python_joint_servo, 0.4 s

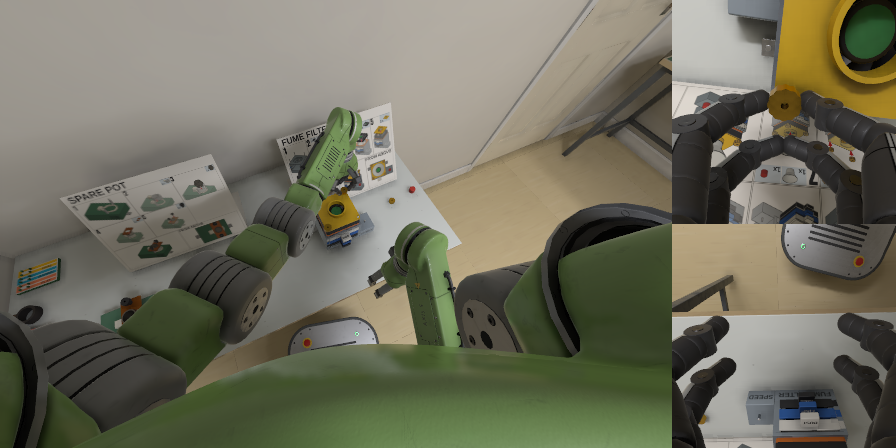R joints -3 -49 32 132 116 153 14, 233 -191 179, 0 0 -100, -26 97 0, 79, tips 18 -48 147, 18 47 146, -18 48 147, -18 -48 147. L joints -32 47 4 42 142 116 104, 576 -111 158, -1 0 -100, -36 93 1, 19, tips 19 17 146, 18 -17 146, -18 -6 142, -18 6 142. Torso joints 810. Base. Camera 94 -12 856, 44 -7 -89, -17 -99 0
right.servo_j([-0.048, -0.852, 0.551, 2.309, 2.021, 2.669, 0.238])
right.gripper.move(0.079)
right.move_thumb(0.018, -0.048, 0.147)
right.move_index(0.018, 0.047, 0.146)
right.move_middle(-0.018, 0.048, 0.147)
right.move_ring(-0.018, -0.048, 0.147)
left.servo_j([-0.556, 0.822, 0.077, 0.740, 2.471, 2.017, 1.820])
left.gripper.move(0.019)
left.move_thumb(0.019, 0.017, 0.146)
left.move_index(0.018, -0.017, 0.146)
left.move_middle(-0.018, -0.006, 0.142)
left.move_ring(-0.018, 0.006, 0.142)
torso.move(0.810)
base.move(0.000, 0.000, 0.000)

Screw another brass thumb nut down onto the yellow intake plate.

right.servo_j([-0.047, -0.853, 0.550, 2.310, 2.023, 2.668, 0.238])
right.gripper.move(0.080)
right.move_index(0.018, 0.048, 0.146)
left.servo_j([-0.584, 0.850, 0.110, 0.641, 2.502, 1.956, 0.930])
left.gripper.move(0.004)
left.move_thumb(0.018, 0.002, 0.140)
left.move_index(0.018, 0.003, 0.137)
left.move_middle(-0.018, 0.002, 0.139)
left.move_ring(-0.018, -0.002, 0.139)
